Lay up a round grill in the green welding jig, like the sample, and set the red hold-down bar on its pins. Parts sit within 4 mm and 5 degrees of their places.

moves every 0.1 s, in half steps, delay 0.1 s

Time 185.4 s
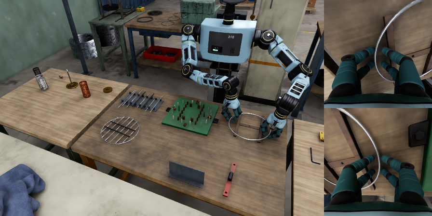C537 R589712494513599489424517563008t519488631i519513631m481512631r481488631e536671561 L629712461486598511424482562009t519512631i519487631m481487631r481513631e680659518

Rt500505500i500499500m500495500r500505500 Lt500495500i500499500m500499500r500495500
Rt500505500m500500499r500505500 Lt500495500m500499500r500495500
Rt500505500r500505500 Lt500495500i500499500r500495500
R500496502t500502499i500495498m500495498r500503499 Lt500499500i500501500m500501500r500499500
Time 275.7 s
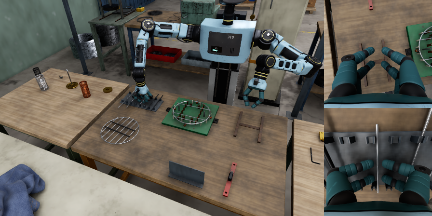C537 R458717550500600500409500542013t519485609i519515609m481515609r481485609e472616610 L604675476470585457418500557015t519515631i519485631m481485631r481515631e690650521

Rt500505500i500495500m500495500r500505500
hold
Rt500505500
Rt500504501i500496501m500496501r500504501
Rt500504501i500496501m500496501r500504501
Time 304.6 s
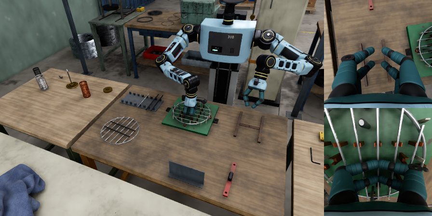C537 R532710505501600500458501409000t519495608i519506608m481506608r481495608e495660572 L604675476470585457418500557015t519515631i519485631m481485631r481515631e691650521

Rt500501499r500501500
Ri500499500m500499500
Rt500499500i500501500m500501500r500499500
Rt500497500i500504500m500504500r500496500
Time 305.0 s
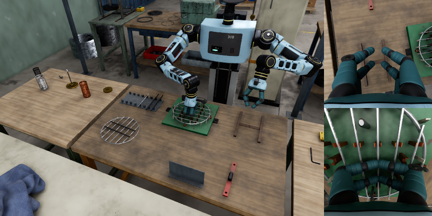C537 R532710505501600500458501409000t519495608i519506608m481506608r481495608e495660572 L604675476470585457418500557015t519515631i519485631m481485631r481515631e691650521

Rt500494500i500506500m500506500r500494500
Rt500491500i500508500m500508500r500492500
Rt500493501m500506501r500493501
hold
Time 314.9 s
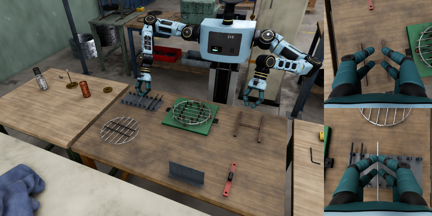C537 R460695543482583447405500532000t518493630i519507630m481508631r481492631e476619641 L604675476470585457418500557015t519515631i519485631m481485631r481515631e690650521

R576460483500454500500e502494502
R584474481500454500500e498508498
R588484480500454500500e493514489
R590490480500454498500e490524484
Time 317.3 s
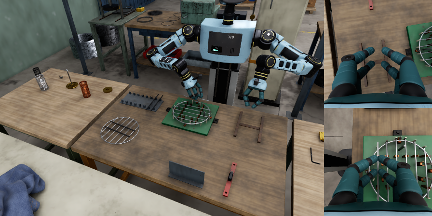C537 R545694524550583477458500409000t518493630i519507630m481508631r481492631e479662602 L604675476470585457418500557015t519515631i519485631m481485631r481515631e690650521

hold
hold
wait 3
R498498502
R497498503
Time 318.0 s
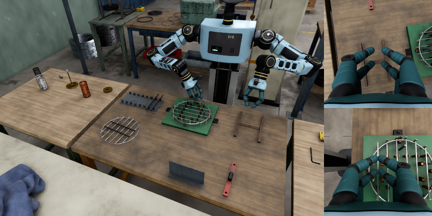C537 R545694524550583477458500409000t518493630i519507630m481508631r481492631e480662602 L604675476470585457418500557015t519515631i519485631m481485631r481515631e690650521

hold
hold
hold
R500512502
R501526504
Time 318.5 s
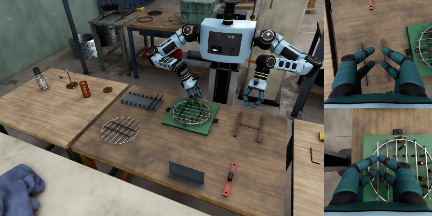C537 R544694525550583477458500409000t518493630i519507630m481508631r481492631e479662603 L604675476470585457418500557015t519515631i519485631m481485631r481515631e690650521

R501538504
R499544504
R499538504
R501530504
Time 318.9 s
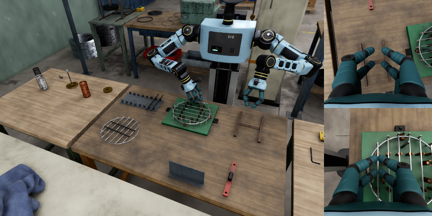C537 R545700525550583477458500409000t518493630i519507630m481508631r481492631e480663604 L604675476470585457418500557015t519515631i519485631m481485631r481515631e690650521

hold
R500508502
hold
hold
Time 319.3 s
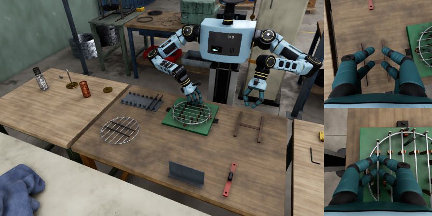C537 R545704525550583477458500409000t518493630i519507630m481508631r481492631e481665605 L604675476470585457418500557015t519515631i519485631m481485631r481515631e690650521

R500498502
hold
Rt500499500i500500499m500498499r500502499
Rt500494500i500505500m500504499r500497499
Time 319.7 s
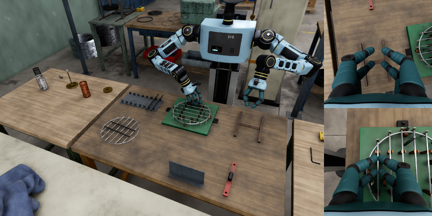C537 R544704525550583477458500409000t518493630i519507630m481508631r481491631e481665605 L604675476470585457418500557015t519515631i519485631m481485631r481515631e690650521

Rt500492501i500509501m500507500r500493500
Rt500493501m500507500r500493500
hold
Rt500498500
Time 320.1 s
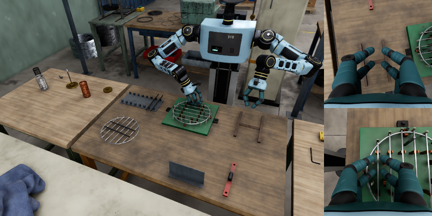C537 R545704525550583477458500409011t519486631i519513631m481513631r481486631e481665605 L604675476470585457418500557015t519515631i519485631m481485631r481515631e690650521

hold
R500496502
R500482502
R498464502500502500500
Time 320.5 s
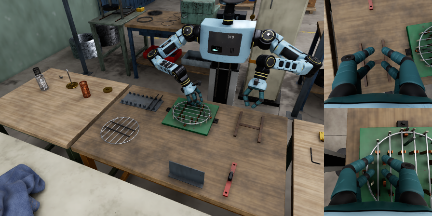C537 R545704525550583477458500409015t519484631i519515631m481516631r481484631e481665605 L604675476470585457418500557015t519515631i519485631m481485631r481515631e690650521

R494448501500512500500
R488438503500526500500
R477442505500536500500
R462454506500542500500
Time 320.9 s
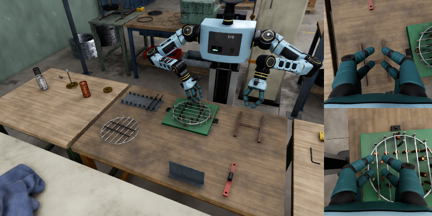C537 R543694525547584472450500414015t519484631i519516631m481516631r481484631e479662605 L604675476470585457418500557015t519515631i519485631m481485631r481515631e690650521

R450468507500542500500
R445476508500544500500e479462544
R441482509500544500500
R439488510500544500500
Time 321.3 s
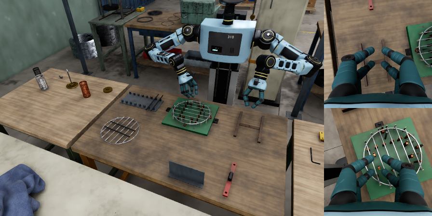C537 R534689526538584461428500430015t519484631i519516631m481516631r481484631e476656612 L604675476470585457418500557015t519515631i519485631m481485631r481515631e690650521

R439492510500542500500
R439494510500542500500
R439496510500544500500
R439498512500544500500
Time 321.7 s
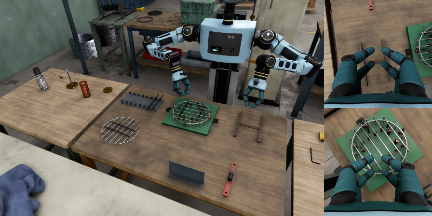C537 R522687527527584452412500452015t519484631i519516631m481516631r481484631e473649620 L604675476470585457418500557015t519515631i519485631m481485631r481515631e690650521

R439500512500544500500
R437500512500544500500
R437498510500544502500
R437498512500544502500
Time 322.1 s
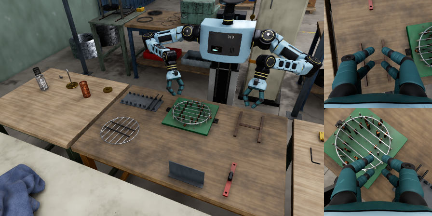C537 R509687529511584446402501481015t519484631i519516631m481516631r481484631e472641628 L604675476470585457418500557015t519515631i519485631m481485631r481515631e690650521

R439498510500544502500
R437500512500544500500
R437502512500544500500
R437502512500544500500
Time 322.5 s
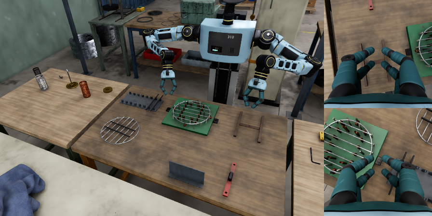C537 R499687530498584445400501505015t519484631i519516631m481516631r481484631e472638631 L604675476470585457418500557015t519515631i519485631m481485631r481515631e690650521

R439504512500544502500
R439506512500544502500
R438514514500538502500
R438520514500532502500
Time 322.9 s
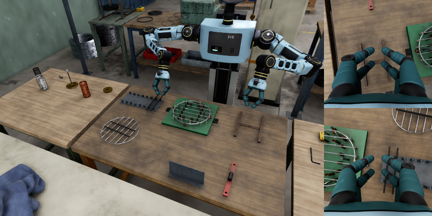C537 R486689532482584449406500534015t519484631i519516631m481516631r481484631e472635633 L604675476470585457418500557015t519515631i519485631m481485631r481515631e690650521

R453528511
R473528508500510500500
R491520504
hold
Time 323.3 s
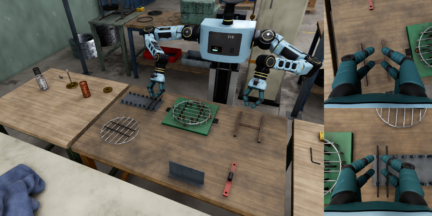C537 R479693533477584451409500542015t519484631i519516631m481516631r481484631e472634634 L604675476470585457418500557015t519515631i519485631m481485631r481515631e690650521

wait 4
R502498502
hold
hold
R504510501
R504522501
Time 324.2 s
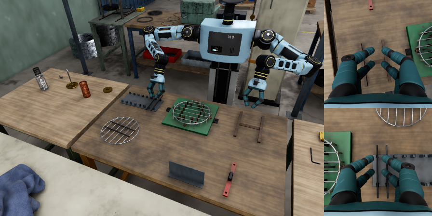C537 R479694533477584451409500542015t519484631i519516631m481516631r481484631e472635634 L604675476470585457418500557015t519515631i519485631m481485631r481515631e690650521

R504536501500498502500
R504542501
R502544502
R502542502
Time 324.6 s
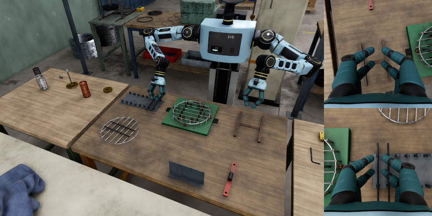C537 R480700533477584451409500542015t519484631i519516631m481516631r481484631e473638632 L604675476470585457418500557015t519515631i519485631m481485631r481515631e690650521

R502534502
R502522502
R502512502
hold
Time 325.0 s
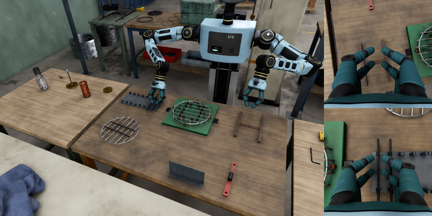C537 R480706533477584451409499542015t519484631i519516631m481516631r481484631e473641632 L604675476470585457418500557015t519515631i519485631m481485631r481515631e690650521

hold
hold
Rt500505500i500495500m500495500r500505500
hold
Rt500505500i500495500m500495500r500505500
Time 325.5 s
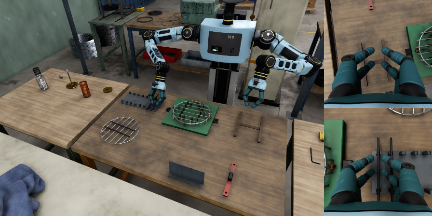C537 R480707533477584451409499542014t519485631i519515631m481515631r481484631e473641632 L604675476470585457418500557015t519515631i519485631m481485631r481515631e690650521

Rt500505500i500495500m500495500r500505500
Rt500505500i500495500m500495500r500505500
Rt500505500i500495500m500499500r500505500
Rt500501499i500499499m500498499r500501499
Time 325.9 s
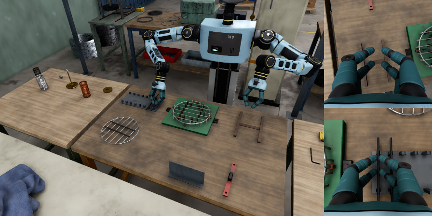C537 R480707533477584451409499542000t518492631i519509631m481510632r481490631e473641632 L604675476470585457418500557015t519515631i519485631m481485631r481515631e690650521

Rt500503498i500495497m500493497r500506497
Rt500506496i500489494m500487494r500511494
Rt500509495i500485492m500482491r500516492
R500496502t500503499i500494498m500492497r500507497
R500484502t500500501i500498499m500495498r500504499
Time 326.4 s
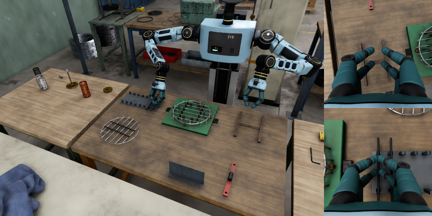C537 R480707533477584451409499542000t518495630i519506630m481509631r481492630e473641632 L604675476470585457418500557015t519515631i519485631m481485631r481515631e690650521

R502466502t500500501
R506440499t500501499
R515422495r500505498
R542420478
